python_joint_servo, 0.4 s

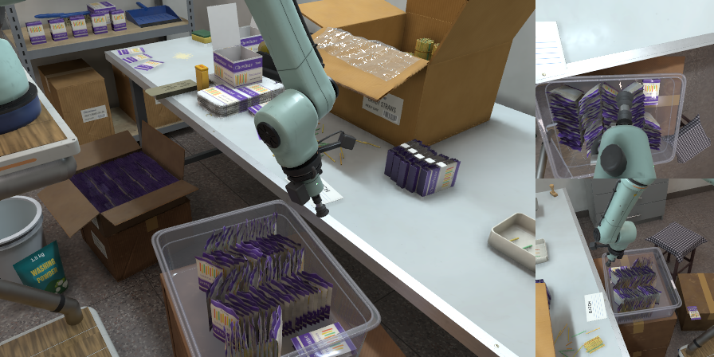R joints 36 60 -4 95 47 6 94, 703 -469 816, 30 -21 -93, 1 -97 22, 40. Camera 234 -959 1328, 48 68 -55, 82 -58 0
arm.servo_j([0.627, 1.044, -0.066, 1.651, 0.818, 0.100, 1.642])
arm.gripper.move(0.040)

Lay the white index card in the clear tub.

arm.servo_j([0.439, 1.052, -0.085, 1.672, 0.914, 0.034, 1.720])
